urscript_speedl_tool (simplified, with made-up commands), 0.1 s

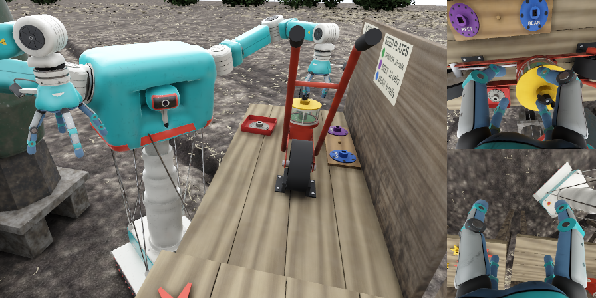R -333 285 563, 0 100 -1, 78 0 63, 126, tips 0 -73 123, 72 0 123, 0 72 123, -72 0 123. L 365 333 1092, 0 100 -1, 44 -1 -90, 70, tips 0 41 123, 41 0 123, 0 -42 123, -47 0 123. Base. Camera 1302, 1 47 88, 100 -1 0

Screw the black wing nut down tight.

right: speedl(in_tool([0.000, 0.000, 0.000, 0.00, 0.00, 0.00]), a=5)
right: rq_move(0)
right: set_thumb([0.000, 0.000, 0.000])
right: set_index([0.000, 0.000, 0.000])
right: set_middle([0.000, 0.000, 0.000])
right: set_ring([0.000, 0.000, 0.000])
left: speedl(in_tool([-0.080, 0.069, 0.001, 0.01, -0.01, -0.50]), a=5)
left: rq_move(113)
left: set_thumb([0.000, 0.000, 0.000])
left: set_index([0.000, 0.000, 0.000])
left: set_middle([0.000, 0.000, 0.000])
left: set_ring([0.018, 0.000, 0.002])
set_base([0.000, 0.000, 0.00])
